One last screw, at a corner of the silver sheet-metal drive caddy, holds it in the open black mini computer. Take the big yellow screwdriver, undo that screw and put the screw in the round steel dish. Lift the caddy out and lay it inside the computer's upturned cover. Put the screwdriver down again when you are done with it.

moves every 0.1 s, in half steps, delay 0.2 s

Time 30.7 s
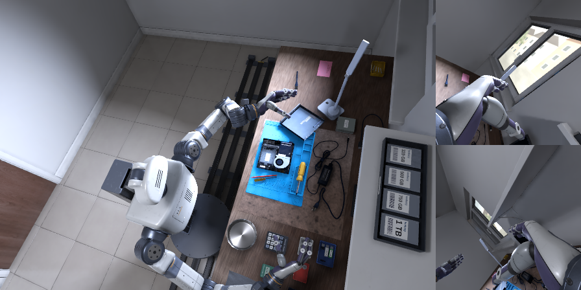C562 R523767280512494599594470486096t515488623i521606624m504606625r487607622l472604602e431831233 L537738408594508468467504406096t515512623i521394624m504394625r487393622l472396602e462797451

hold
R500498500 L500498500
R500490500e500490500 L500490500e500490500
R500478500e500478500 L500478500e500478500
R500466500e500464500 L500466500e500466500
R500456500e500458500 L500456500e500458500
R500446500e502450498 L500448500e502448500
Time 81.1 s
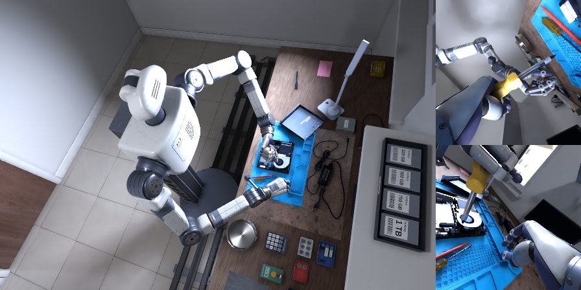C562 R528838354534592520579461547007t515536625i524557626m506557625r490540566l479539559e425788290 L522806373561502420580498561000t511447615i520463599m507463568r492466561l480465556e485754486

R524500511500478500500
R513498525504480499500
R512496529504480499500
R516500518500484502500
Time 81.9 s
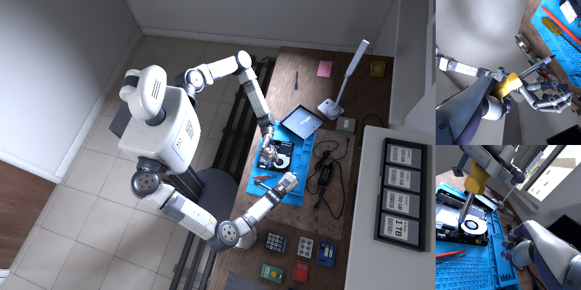C562 R536838361527592529563460567007t515536625i524557626m506557625r490540566l479539559e462756283 L522806373561502420580498561000t511447615i520463599m507463568r492466561l480465556e485754486

R513500506498484500500e534470548
R514502512500482500500e526484549
R514502514500482500500e520490546
R509500511498488502500e514494532
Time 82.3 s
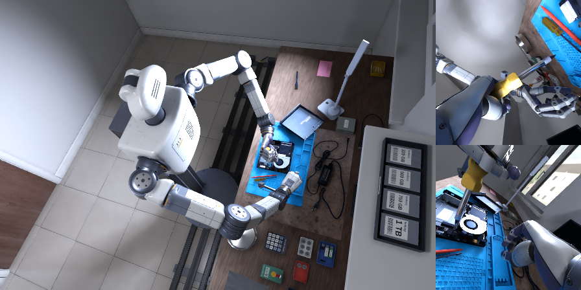C562 R540838361524592531554461574007t515536625i524557626m506557625r490540566l479539559e475741296 L521806373560502420580498560000t511447615i520463599m507463568r492466561l480465556e485754486

hold
R500500502
hold
R500500500
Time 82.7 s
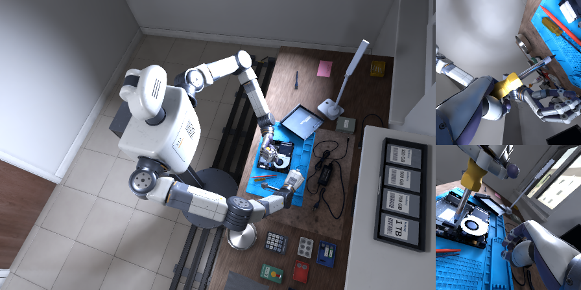C562 R541838363521592532551462577007t515536625i524557626m506557625r490540566l479539559e477740300 L522806373561502420580498560000t511447615i520463599m507463568r492466561l480465556e485754486

L500504500504502501500
L498508500508508501500
L496514499514514502500
L494522499521522505500
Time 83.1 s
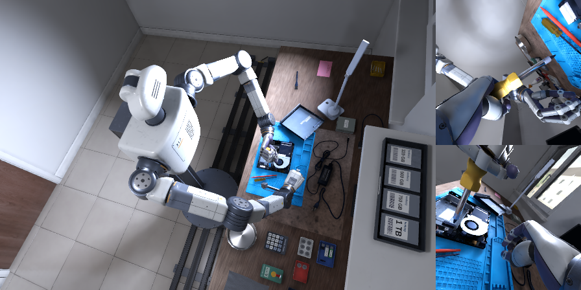C562 R541838363521592532551462577007t515536625i524557626m506557625r490540566l479539559e477740300 L521807373560503420580498560000t511447615i520463599m507463568r492466561l480465556e485754486

L494524497523526505500
L491518495517532504500
L489510493510534501500
L487506494504538501500
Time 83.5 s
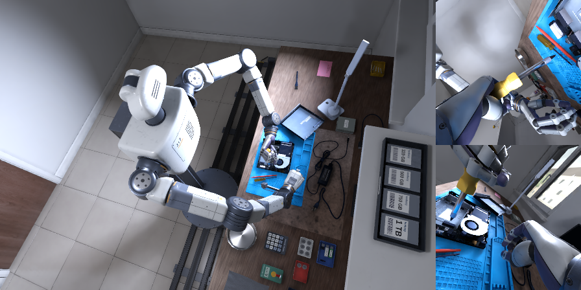C562 R541838363521592532551462577007t515536625i524557626m506557625r490540566l479539559e477740300 L519812372545516412590493544000t511447615i520463599m507463568r492466561l480465556e493749482

L487504496502538500500
L485502496500538500500e537488457
L485502496500538500500e536490453
L487502496502538502500e532496452
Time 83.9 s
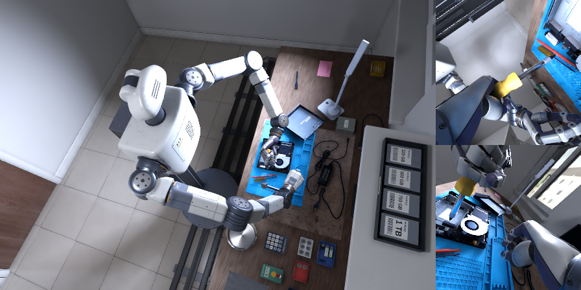C562 R541838363521592532551462577007t515536625i524557626m506557625r490540566l479539559e477740300 L516813371520517404598492519000t511447615i520463599m507463568r492466561l480465556e500747475

L486504498502540502500
L486502498500538500500
L484502500500538500500
L486502500500538500500
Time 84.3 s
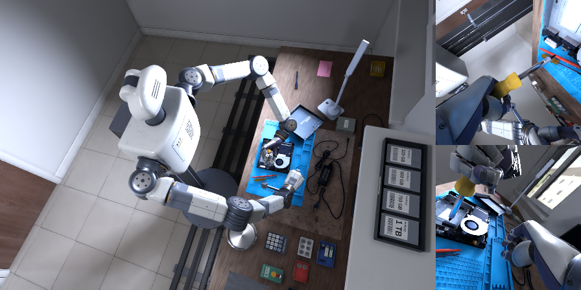C562 R541838363521592532551462577007t515536625i524557626m506557625r490540566l479539559e477740300 L512813370494517402599493493000t511447615i520463599m507463568r492466561l480465556e505747465

L486502502502538500500
L486504502502538500500
L486502504500538500500
L486502504500538500500
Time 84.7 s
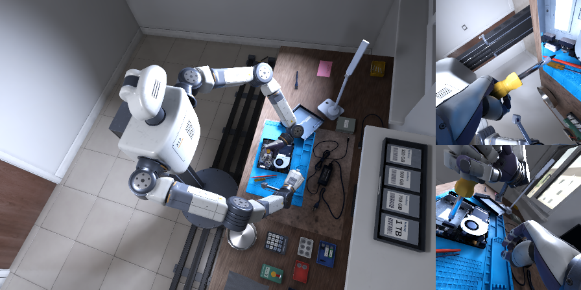C562 R541838363521592532551462577007t515536625i524557626m506557625r490540566l479539559e477740300 L508814371469518407594493467000t511447615i520463599m507463568r492466561l480465556e509748455

L486502504500536500500
L490502503502528500500
L494502503502518500500
hold
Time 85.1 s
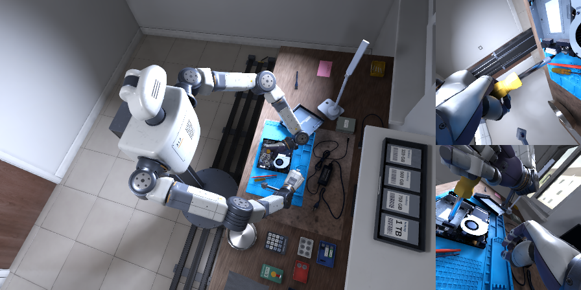C562 R541838363521592532551462577007t515536625i524557626m506557625r490540566l479539559e477740300 L505814372450517415585493448000t511447615i520463599m507463568r492466561l480465556e511749447

L498500500500502500500
hold
hold
L500504498
L500508498
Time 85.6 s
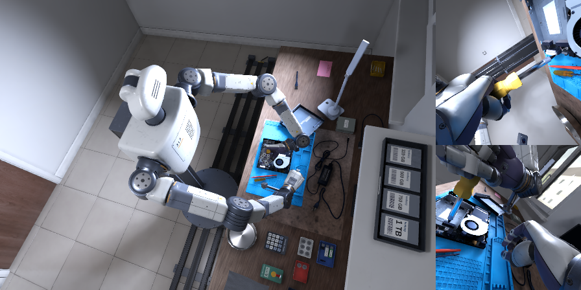C562 R541838363521592532551462577007t515536625i524557626m506557625r490540566l479539559e477740300 L504815373445517418582493443000t511447615i520463599m507463568r492466561l480465556e511749444

L500514500
L500516500
L500516500
L500512500500502498500
